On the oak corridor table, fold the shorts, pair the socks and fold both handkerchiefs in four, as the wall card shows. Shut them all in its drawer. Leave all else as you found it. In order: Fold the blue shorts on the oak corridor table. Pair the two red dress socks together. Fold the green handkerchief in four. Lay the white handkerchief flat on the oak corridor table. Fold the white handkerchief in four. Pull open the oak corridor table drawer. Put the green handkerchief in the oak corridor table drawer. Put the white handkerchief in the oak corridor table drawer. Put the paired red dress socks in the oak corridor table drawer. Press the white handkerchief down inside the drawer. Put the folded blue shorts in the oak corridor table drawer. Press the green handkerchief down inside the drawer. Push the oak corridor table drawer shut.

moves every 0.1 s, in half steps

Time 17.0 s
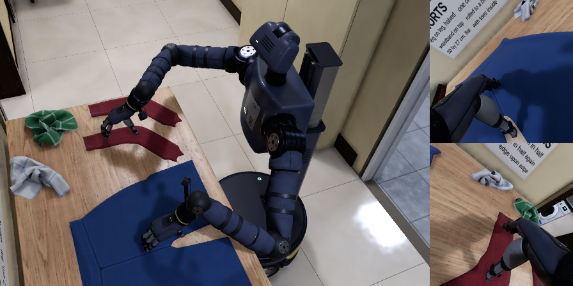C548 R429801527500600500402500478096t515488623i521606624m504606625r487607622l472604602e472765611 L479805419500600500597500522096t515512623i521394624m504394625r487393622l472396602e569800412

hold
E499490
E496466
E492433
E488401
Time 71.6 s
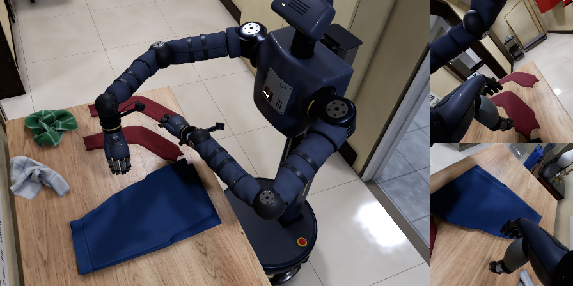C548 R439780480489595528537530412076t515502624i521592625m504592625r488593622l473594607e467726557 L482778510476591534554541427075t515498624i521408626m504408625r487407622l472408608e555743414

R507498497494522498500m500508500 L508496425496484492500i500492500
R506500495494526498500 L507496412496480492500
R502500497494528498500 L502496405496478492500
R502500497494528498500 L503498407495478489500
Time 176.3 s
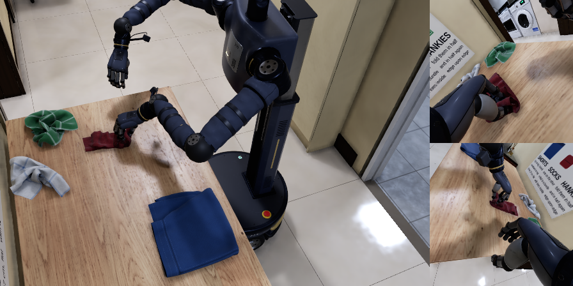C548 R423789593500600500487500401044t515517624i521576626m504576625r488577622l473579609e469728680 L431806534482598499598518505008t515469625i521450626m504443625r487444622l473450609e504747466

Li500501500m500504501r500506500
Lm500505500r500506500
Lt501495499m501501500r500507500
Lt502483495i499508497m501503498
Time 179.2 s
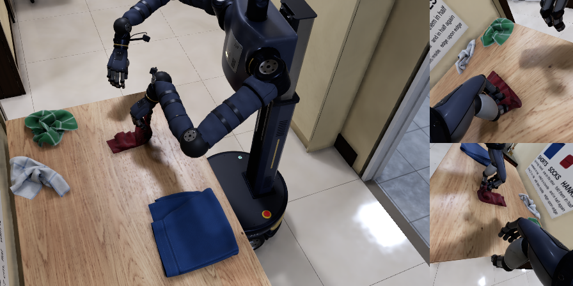C548 R423789593500600500487500401044t515517624i521576626m504576625r488577622l473579609e469728680 L450795539518598505595481525001t515466625i522450626m504449625r487453621l473451609e501745470

L473482492506498472500
L471486491506498474500
L469488490508500475500
L468492490508500475500
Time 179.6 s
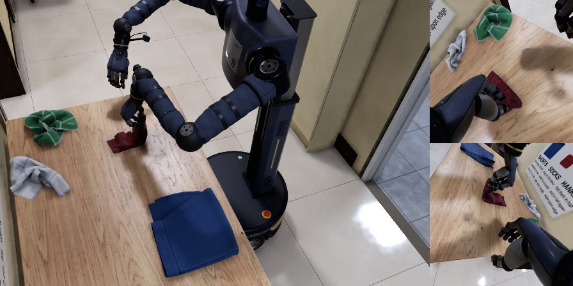C548 R423789593500600500487500401044t515517624i521576626m504576625r488577622l473579609e469728680 L444792538537592510589461524001t515466625i522450626m504449625r487453621l473451609e497741473

L465494491508498475500
L465498491507498477500
L465504491507500477500
L464510488507500477500
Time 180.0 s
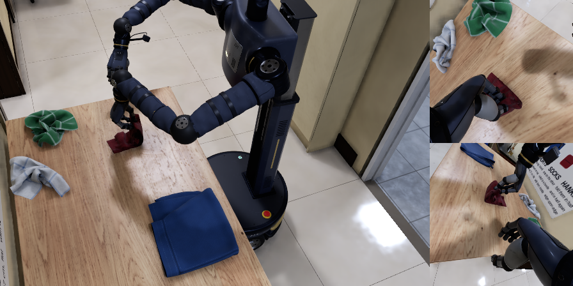C548 R423789592500600500487500401044t515517624i521576626m504576625r488577622l473579609e469728680 L437792536554583515580444522001t515465624i522450626m504449625r487453621l473451609e492740479

L466516489506500479500
L468520490505500481500
L471520491505500483500
L477516493502500488500
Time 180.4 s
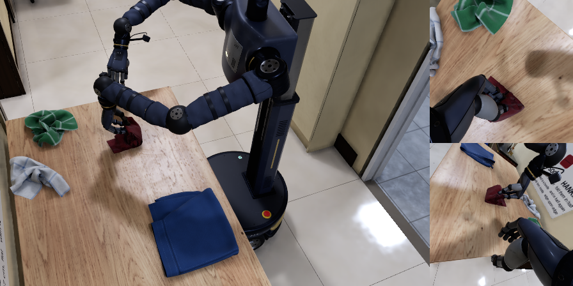C548 R423789592500600500487500401044t515517624i521576626m504576625r488577622l473579609e469728680 L431796534565574518571432520001t515465624i522450626m504449625r487453621l473451609e488739488

L484512496501500492500m501509496
L493506497
L498502499
hold
hold
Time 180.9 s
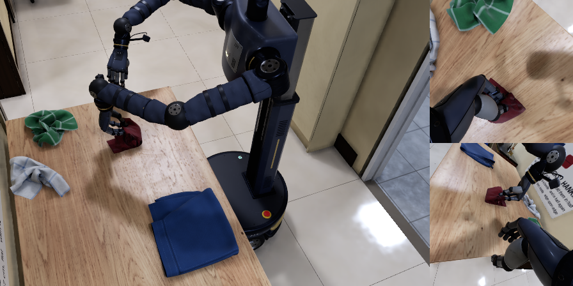C548 R423789592500600500487500401044t515517624i521576626m504576625r488577622l473579609e469728680 L430797534567572518569431520001t515465624i522450626m504449625r487453621l473451609e486738493

hold
L498504499
L496508499
L494510498
L494510498
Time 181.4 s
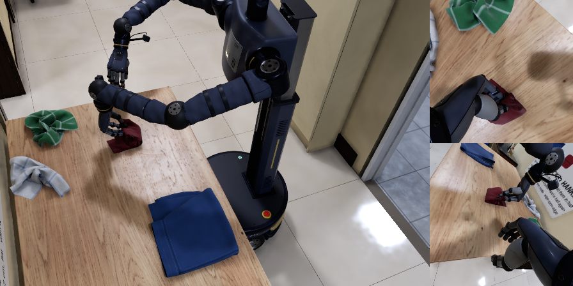C548 R423789592500600500487500401044t515517624i521576626m504576625r488577622l473579609e469728680 L429798533567572518569431520001t515465624i522450626m504449625r487453621l473451609e486739494

L494510498
L494508500
L496504499
hold
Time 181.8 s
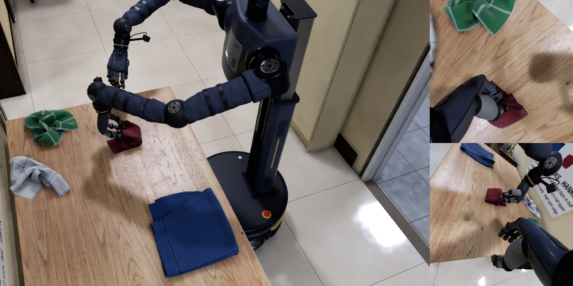C548 R423789592500600500487500401044t515517624i521576626m504576625r488577622l473579609e469728680 L428800533567572518569431520001t515465624i522450626m504449625r487453621l473451609e486739495

L501500498
hold
Lt504466485
L500498500t503476491i498512495m500503498r500495501l498495501
L497498501t501495497i499495499m500491499r500490500l498490501
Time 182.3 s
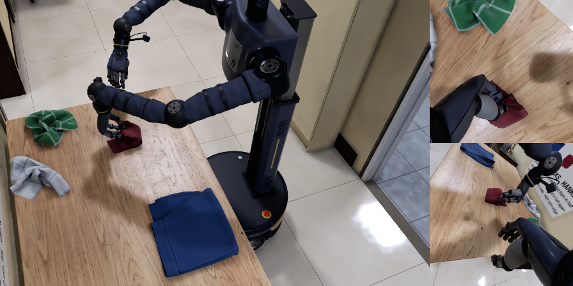C548 R423789592500600500487500401044t515517624i521576626m504576625r488577622l473579609e469728680 L428800533567572518569431520002t515465625i521449626m504448625r487450622l472448610e486739495

Lt500508500i499485501m500483501r499482500l499483501
L498498499t500511500i500483499m501485500r500486500l501485500
L496496499t500512501i500485499m500490501l501491499
Lt500505500i500494499m500497500r501494500l501494499
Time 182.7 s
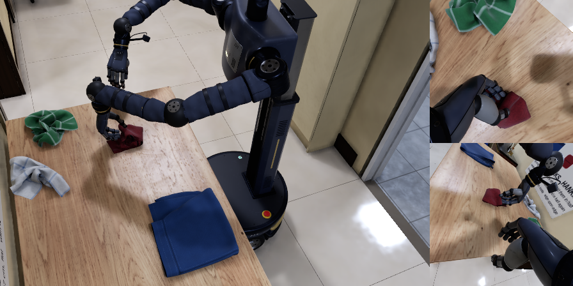C548 R423789592500600500487500401044t515517624i521576626m504576625r488577622l473579609e469728680 L427799533567572518569431520029t515475624i521431625m504431626r487434622l472432610e485738496

L498496499t500501500i500499500
L498496499i500502500
Lt500499500
L498498499
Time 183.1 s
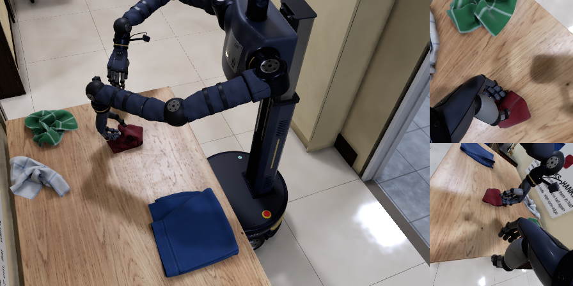C548 R423789592500600500487500401044t515517624i521576626m504576625r488577622l473579609e469728680 L427799533567572518569431520029t515475624i521432625m504431626r488431622l472429609e485738496

hold
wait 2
L500500500
L494492498499500502500t500509500i500491500m500492499r500491500l500491500
L483478493499500508500t500517500i500483500m500485500r500488500l500483500
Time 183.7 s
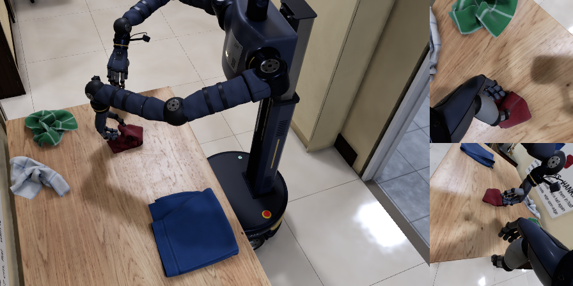C548 R423789592500600500487500401044t515517624i521576626m504576625r488577622l473579609e469728680 L426797533566573518570432520037t515479624i521427625m504427625r488426622l472424610e485738497

L478466489496500516500t500520500i500481500m500484500r500483500l501484500
L480460490493500523500m500487500r500487500
L493460491494502528500e510484446
L507464488493502529500t500502500l500497499
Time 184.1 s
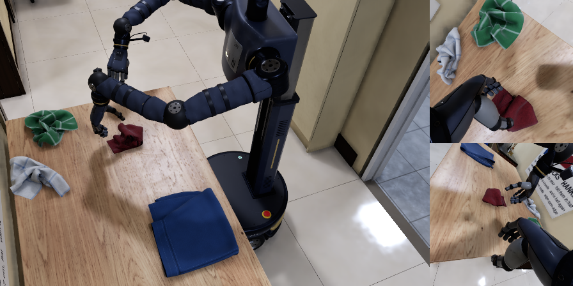C548 R423789593500600500487500401044t515517624i521576626m504576625r488577622l473579609e469728680 L422790530552584514581446522069t515496624i521411625m504411625r488411622l473411609e486734489

L521470478493502529500
L530474473493504529500
L536478469493504529500
L539482466493504529500
